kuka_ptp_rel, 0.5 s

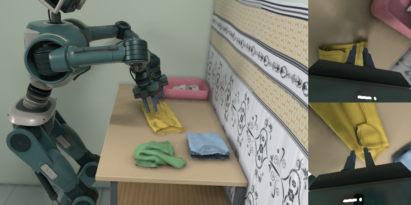R joints 102 13 -116 106 -105 67 22, 441 -8 67, 32 -1 -95, 92 -24 31, 26. L joints 94 45 -114 104 71 -64 -16, 499 213 36, 27 5 -96, 95 12 28, 20. Torso joints 340. Base. Camera 336 -1390 646, 8 93 -37, 100 -6 6

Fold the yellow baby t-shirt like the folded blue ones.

R: PTP_REL {A1 3.62, A2 0.55, A3 0.25, A4 4.52, A5 0.29, A6 0.12, A7 -13.06}
L: PTP_REL {A1 2.79, A2 -0.32, A3 -0.52, A4 -2.59, A5 8.03, A6 -0.31, A7 -20.64}
L: GRIP(23.4)
